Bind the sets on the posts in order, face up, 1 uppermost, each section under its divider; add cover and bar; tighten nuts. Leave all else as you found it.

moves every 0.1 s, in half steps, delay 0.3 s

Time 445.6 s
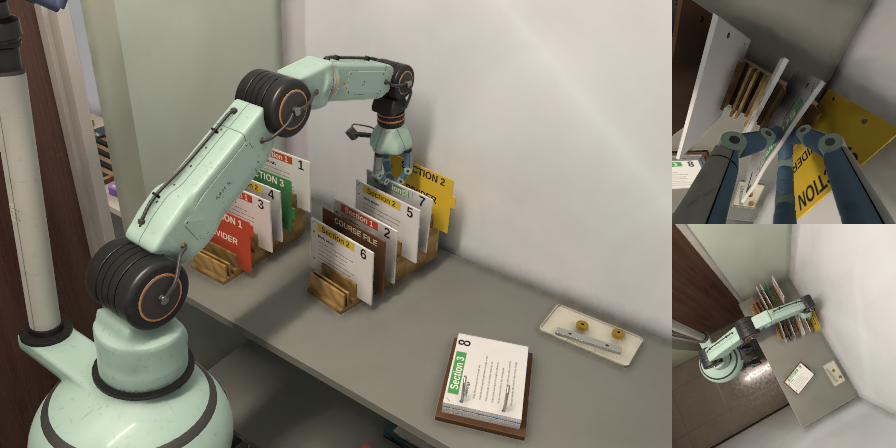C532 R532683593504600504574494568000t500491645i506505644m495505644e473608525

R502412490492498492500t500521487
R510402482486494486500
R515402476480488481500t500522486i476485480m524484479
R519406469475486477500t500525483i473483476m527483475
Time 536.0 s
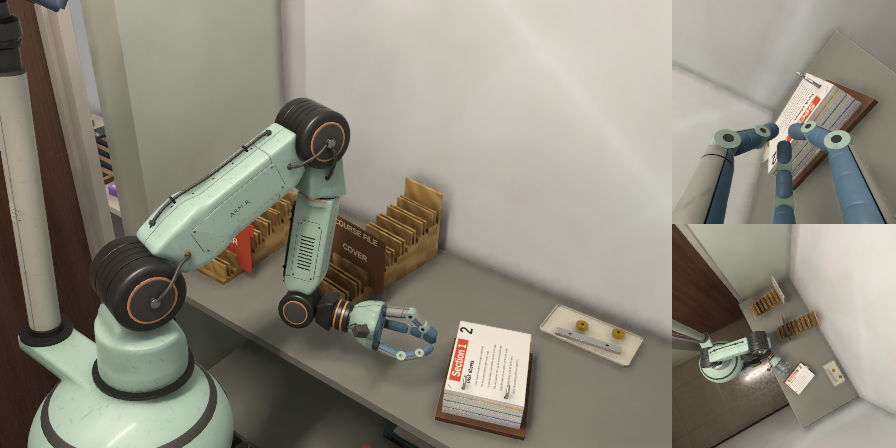C532 R541709490594509468491600503014t500484646i513507646m487507646e487617517

R446448603533530509500
R446448608535532510500
R447448612538534512500
R448450613538534512500
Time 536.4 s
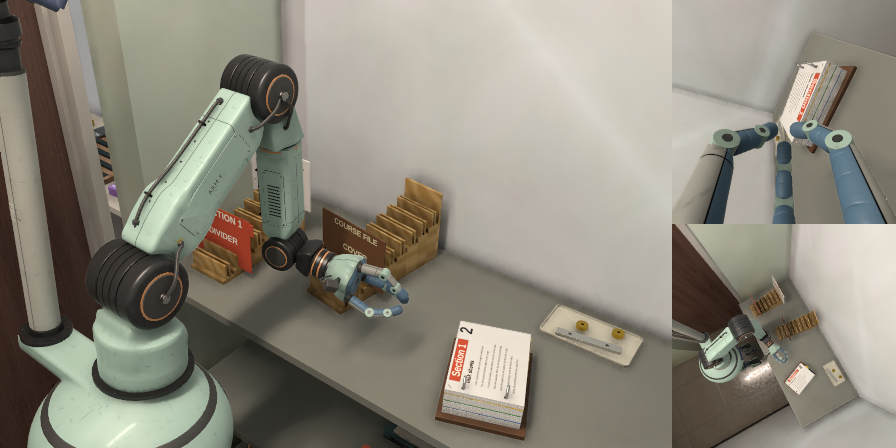C532 R527698510585524454488595527017t500484646i514508647m486508647e460597523

R448452615540536513500
R448456615540536513500
R448460615540536513500
R448464615540538513500
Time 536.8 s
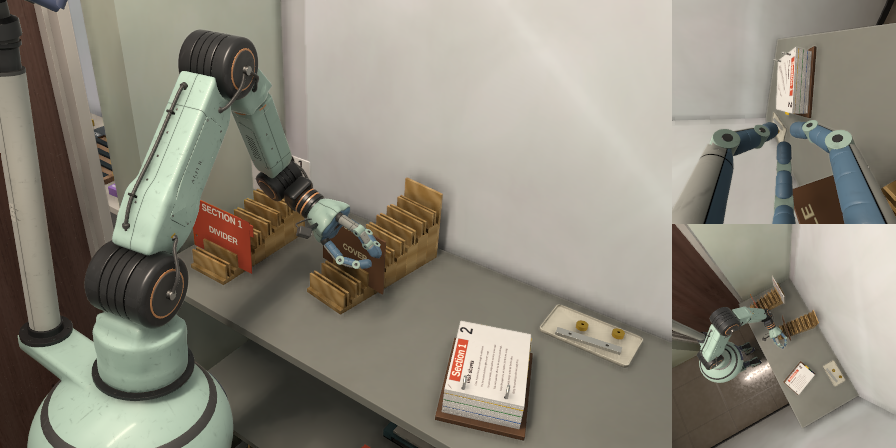C532 R514687534569545444491583556017t500484646i514508647m486508647e449590521

R448468615540538513500
R446470614540536513500
R444474613540536513500
R444476613540536513500
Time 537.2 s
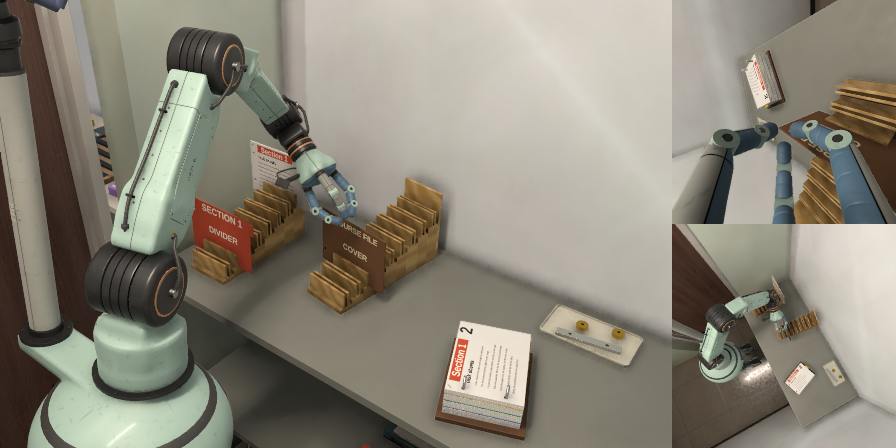C532 R501680559548568445503562579017t500484646i514508647m486508647e446592525

R444480613540536513500
R442484612538536512500
R443488611538534512500
R444490609538534512500
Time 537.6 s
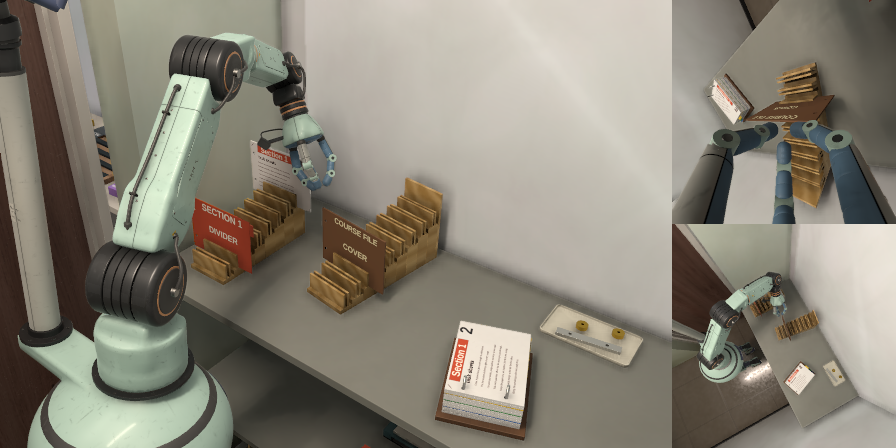C532 R487674584527587458522537590017t500484646i514508647m486508647e445598531

R447492601535532510500
R452496595531528509500
R456500585529524508500
R462502575526522506500
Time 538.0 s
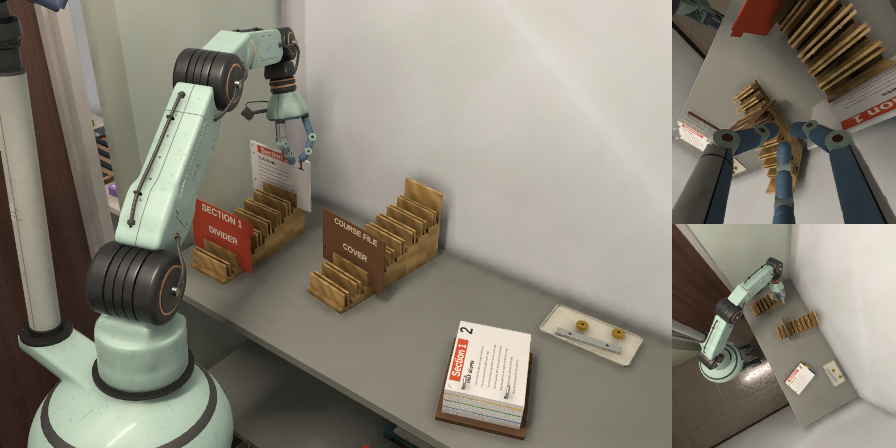C532 R473672608511597478543515589017t500484646i514508647m486508647e444606539

R470502561521518507500
R479504545516514504500
R490504524
R497502507504502502500
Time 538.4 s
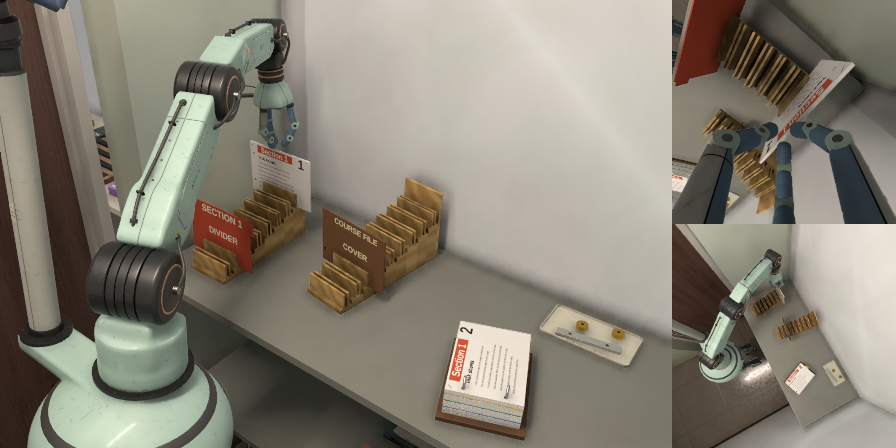C532 R463672626503600496557501582017t500484646i514508647m486508647e442613544

hold
hold
hold
hold
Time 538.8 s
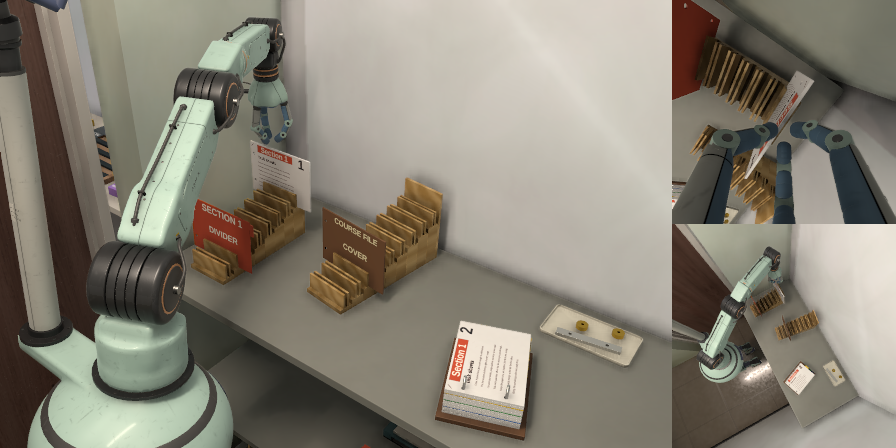C532 R461673631501600501561498579017t500484646i514508647m486508647e441614545

R503522499503502497500
R504542495507504494500
R502540496
R501530498t500504500i496497500m504497500
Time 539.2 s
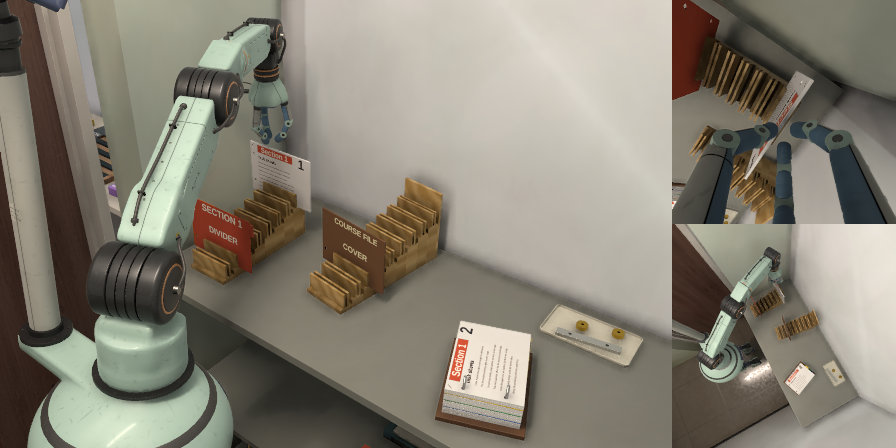C532 R461675631502600503562497579017t500484646i514508647m486508647e441613544

R502516501
Rt500504501i495497500m505497500
Rt500504501i495498500m505497500
Rt500499500i495498500m501500500
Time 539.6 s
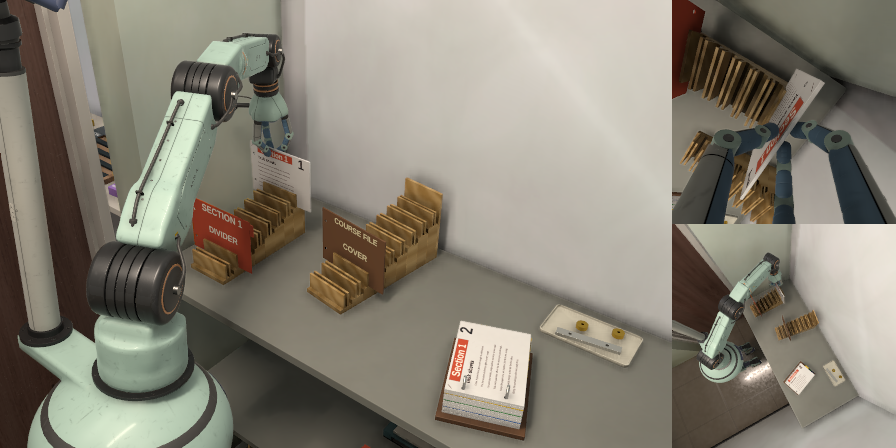C532 R461681630504600504562494578014t500486646i513507647m487507647e441610543

Rt500506496i492495495m508495495
Rt500519489i478487483m523487483
Rt500529481i469481470m532481471
R500496500t500531478i468480467m532480469
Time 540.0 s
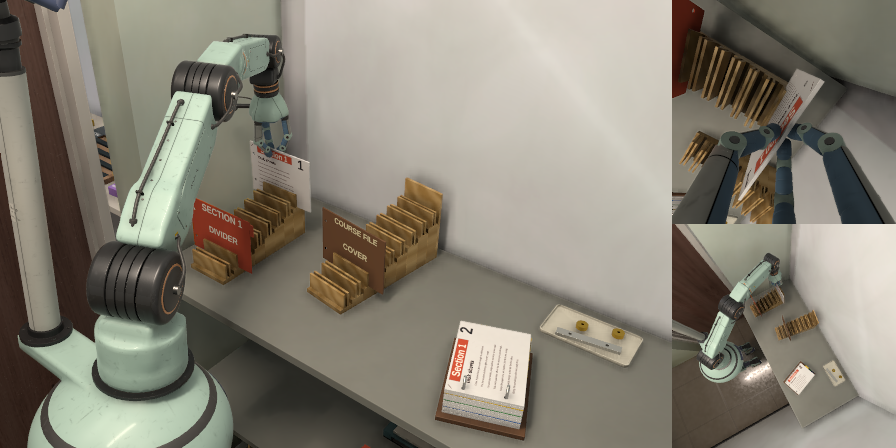C532 R461681630504600505562494578006t500487647i508505647m491505647e441610543

R500480500m530480470
R498462499t500529479i469479468
R497442497
R499428493t500527481i472480472m527480474
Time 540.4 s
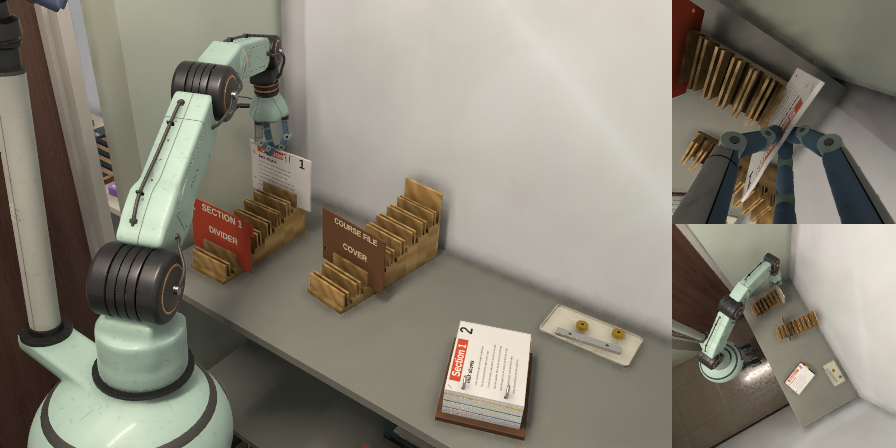C532 R461679630504600504562494578000t500491645i505505645m495505644e441610543

R510432476494494498500t500522486i477483480m521483481
R525444456486488496500t500521487i479483481m520484483
R540460436479484493500
R550472421473480493500t500524484i475481477m523482479
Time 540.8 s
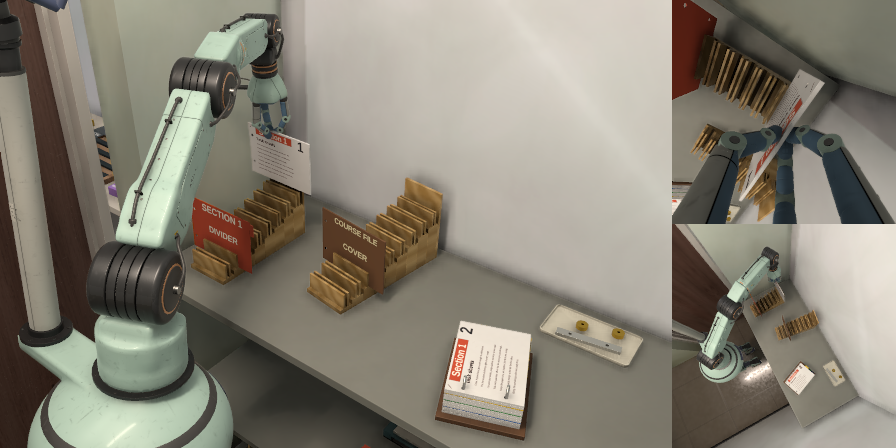C532 R461667629504600504562494578000t500490645i505505645m495505645e441608541

R558482409467476491500t500527481i472479473m526480475
R562492398463472489500t500530478i470478468m529479470
R565502393462470488500
R567510392460470487500t500529479i468480467m531480468
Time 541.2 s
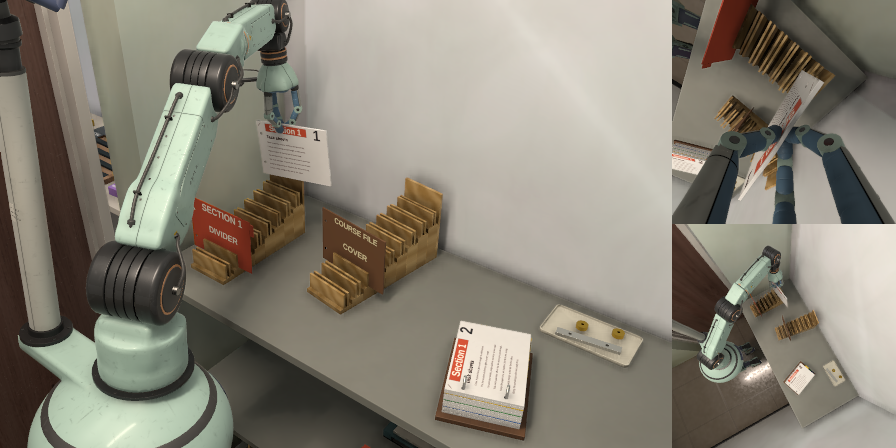C532 R473659611511598486548507587000t500490646i506504645m495504645e444602536

R566518393457470489500
R567524392455468488500
R567530392454468485500
R565534393454468485500
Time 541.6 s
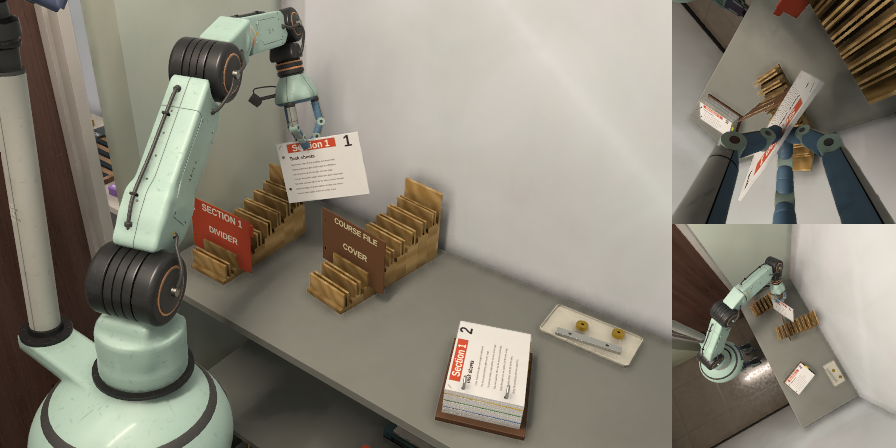C532 R488660587525589462530530591000t500490645i505505645m495505644e445595528

R562538394456468486500
R562540394456468486500
R563542392456468486500
R561544391456468486500
